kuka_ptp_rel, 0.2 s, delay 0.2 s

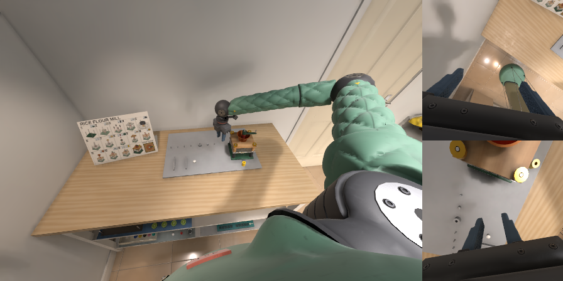R joints 89 64 -109 112 -99 71 -50, 681 -374 200, 0 0 -100, -98 -18 0, 35. L joints -2 113 14 112 115 -92 25, 589 557 633, 0 0 -100, 0 -100 0, 110. Torso joints 908. Base. Head -26 45. Camera 136 -35 810, 63 -31 -71, -44 -90 0

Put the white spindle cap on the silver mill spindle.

R: PTP_REL {A1 -2.01, A2 -4.15, A3 0.24, A4 -1.03, A5 -1.92, A6 -1.17, A7 18.65}
